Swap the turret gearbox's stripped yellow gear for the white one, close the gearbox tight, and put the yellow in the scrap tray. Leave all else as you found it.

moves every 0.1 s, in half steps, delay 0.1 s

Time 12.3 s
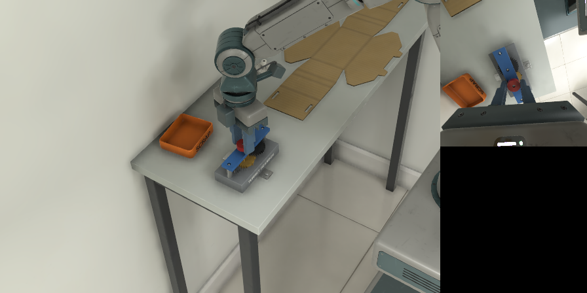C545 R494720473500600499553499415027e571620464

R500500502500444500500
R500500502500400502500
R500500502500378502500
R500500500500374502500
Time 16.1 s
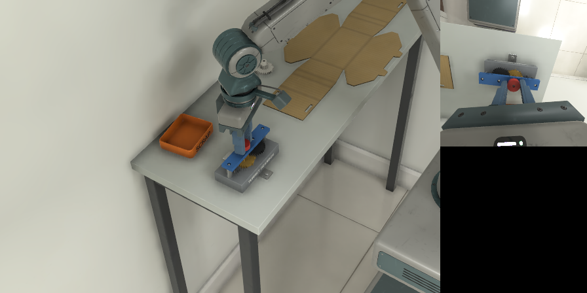C545 R494720473499600500460500408027e572632502

R500500500500500500500
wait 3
R500496500500514500510
R500494502500532500500
R500494500500568500500
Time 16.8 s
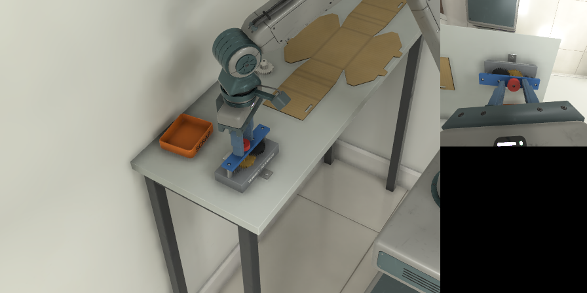C545 R494719473500600500451500413037e572631500

R500500500500602500500
R500500500500622500500
R500500500500626500500
R500500500500626500500
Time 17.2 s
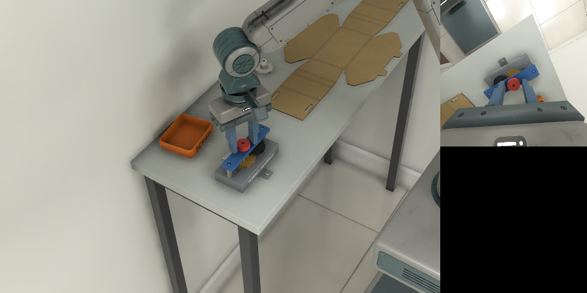C545 R494719473500600500404500473037e573626491

R500500500500626500500
R502500500500626500500
R500500500500626500500
R500500500500626500500
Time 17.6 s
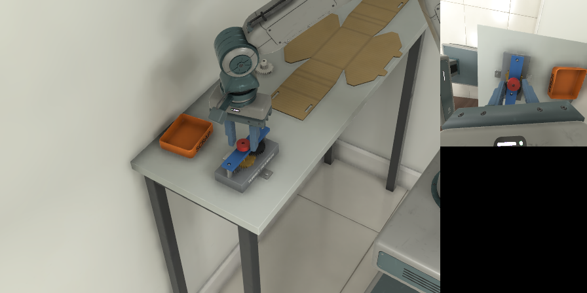C545 R494720473500600500419500558037e573623482

R500500500500626500500e499494476
R500500500500626500500
R500500502500626500500
R500500500500626500500
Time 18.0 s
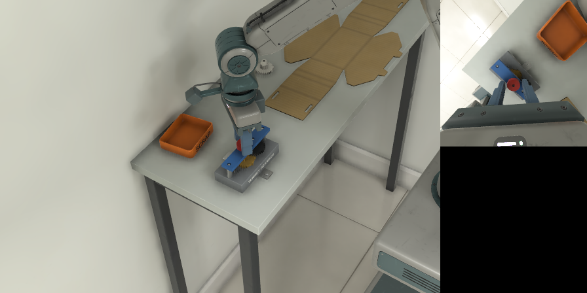C545 R493720473500600500494500600037e573621477

R502500500500626500500
R502500500500626500500
R500500500500626500500
R500500500500626500500
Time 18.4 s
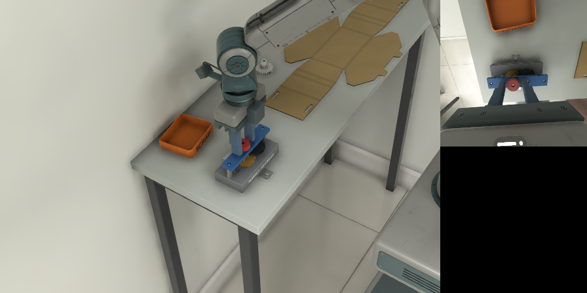C545 R494720473500600500574500567037e572620471

R500502500500624500500
R500502500500626500500
R500500500500626500500
R500500500500626500500
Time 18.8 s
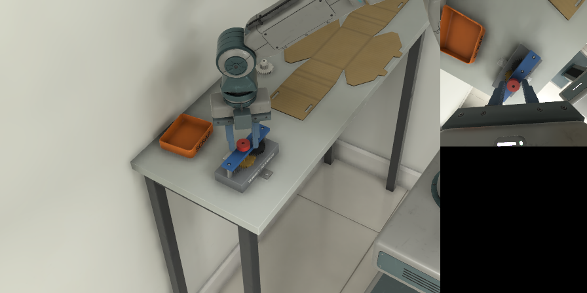C545 R494720473500600500599500485037e572620467

R500500500500624500500
R500500500500614500500
R500500500500596500463
hold
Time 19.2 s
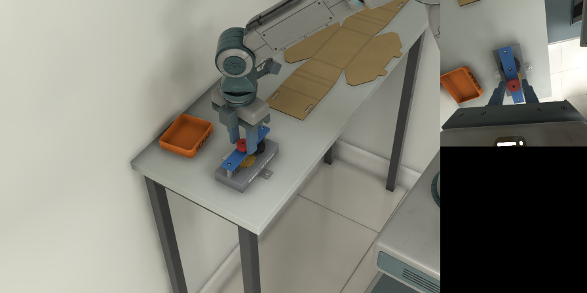C545 R494720473500600500558500419037e571620464

R500500500500502500500
R500500500500444500500
R500500500500400500500e502500522
R500500500500378500500
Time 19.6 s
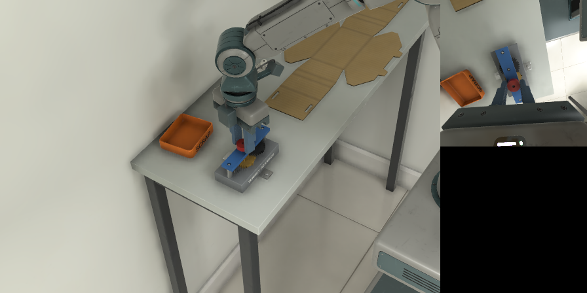C545 R494720473500600500579500439027e571620465

R500498500500374500500
R500498500500374500500
R500498500500374500500
R500498500500374500500
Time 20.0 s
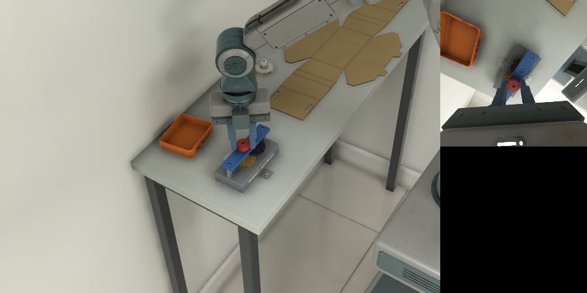C545 R494720473500600500597500523027e572620469

R500498500500374500500
R502498500500374500500
R502498500498374500500
R502498500498374500500
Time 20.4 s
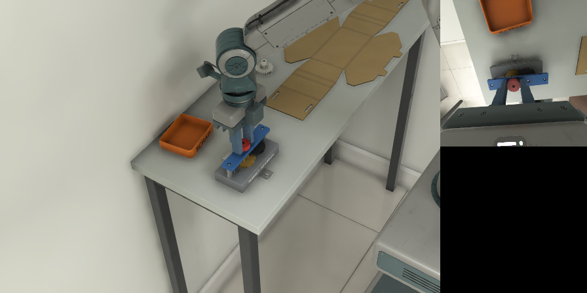C545 R493720473500600500544500590027e572621473

R502498500500374500500e503506530
R502496500500374500500
R502496500498374500500
R502496500498374500500
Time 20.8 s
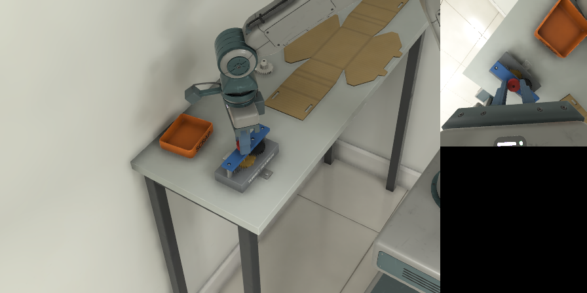C545 R493720473500600500458500591027e573622479

R502496500500372500500
R502496500500374500500
R502496500500374498500
R502496500500374500500e499516544
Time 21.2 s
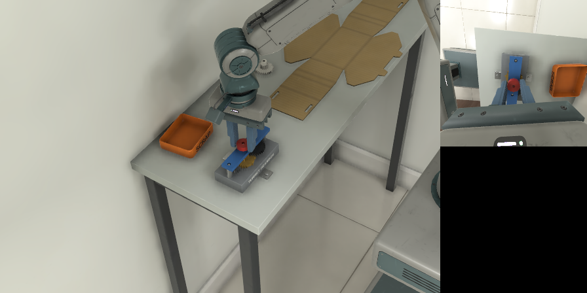C545 R494720472500600500403500524027e573624485

R502496500500374500500
R502496502500374498500
R500494502500376498500
R500494500500382500500
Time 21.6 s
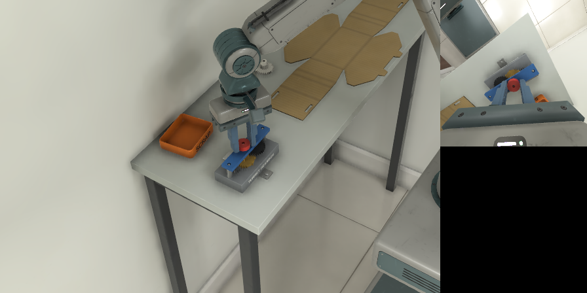C545 R494720472500600500420500440027e573628495

R500494500500396500500
R500494500500434500500
R500494500500474500500
hold
